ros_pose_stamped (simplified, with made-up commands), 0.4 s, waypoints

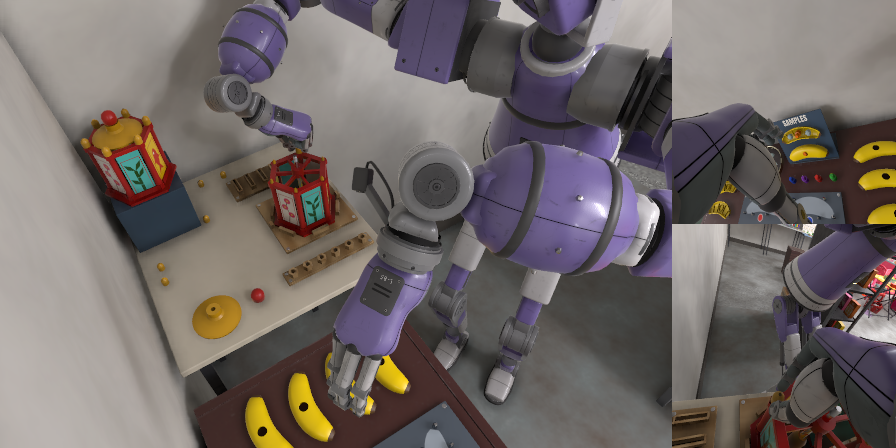R 211 -448 957, -21 -16 -96, -57 82 -1, 8, tips 15 30 125, 16 60 126, 6 45 65, -10 42 58. L 605 -7 1115, 0 0 -100, -100 0 0, 96, tips 15 12 123, 21 -106 124, 4 -106 125, -13 -107 122. Base. Camera 812 148 1632, -50 -43 -75, -58 81 -8
right_pose: {position: {x: 0.2106, y: -0.4481, z: 0.9567}, orientation: {x: 0.296, y: -0.946, z: 0.047, w: 0.126}}
right_gripper: {position: 0.0076}
right_thumb: {thumb_x: 0.0148, thumb_y: 0.0302, thumb_z: 0.1246}
right_index: {index_x: 0.0157, index_y: 0.0604, index_z: 0.1262}
right_middle: {middle_x: 0.0064, middle_y: 0.0451, middle_z: 0.0646}
right_ring: {ring_x: -0.0099, ring_y: 0.0422, ring_z: 0.0577}
left_pose: {position: {x: 0.6049, y: -0.0072, z: 1.1149}, orientation: {x: -0.708, y: 0.706, z: -0.002, w: 0.000}}
left_gripper: {position: 0.0960}
left_thumb: {thumb_x: 0.0151, thumb_y: 0.0120, thumb_z: 0.1231}
left_index: {index_x: 0.0211, index_y: -0.1057, index_z: 0.1242}
left_middle: {middle_x: 0.0040, middle_y: -0.1062, middle_z: 0.1253}
left_ring: {ring_x: -0.0126, ring_y: -0.1069, ring_z: 0.1215}
base: {forward: 0.0000, left: 0.0000, turn_left: 0.000}

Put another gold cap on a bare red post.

right_pose: {position: {x: 0.2226, y: -0.4506, z: 1.0064}, orientation: {x: 0.287, y: -0.949, z: 0.046, w: 0.126}}
right_gripper: {position: 0.0168}
right_thumb: {thumb_x: 0.0148, thumb_y: 0.0249, thumb_z: 0.1246}
right_index: {index_x: 0.0147, index_y: 0.0694, index_z: 0.1252}
right_middle: {middle_x: 0.0065, middle_y: 0.0425, middle_z: 0.0715}
right_ring: {ring_x: -0.0099, ring_y: 0.0409, ring_z: 0.0641}
left_pose: {position: {x: 0.6048, y: -0.0071, z: 1.1150}, orientation: {x: -0.708, y: 0.706, z: -0.002, w: 0.000}}
